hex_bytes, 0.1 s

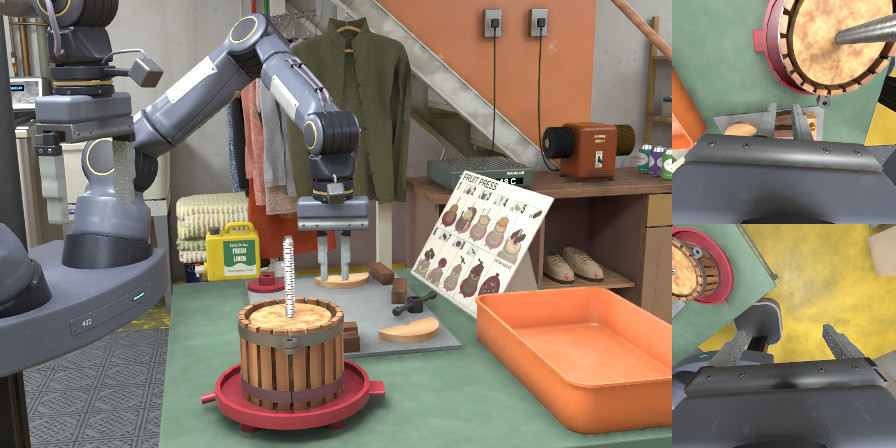R -277 161 859, 0 100 0, -34 0 -94, 110. L -8 345 1199, 0 100 0, -100 0 3, 22. Base. Camera 1314, 0 22 98, 100 2 0

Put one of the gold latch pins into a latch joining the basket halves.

8008008008008008000007338A48678038017DAB93800800800
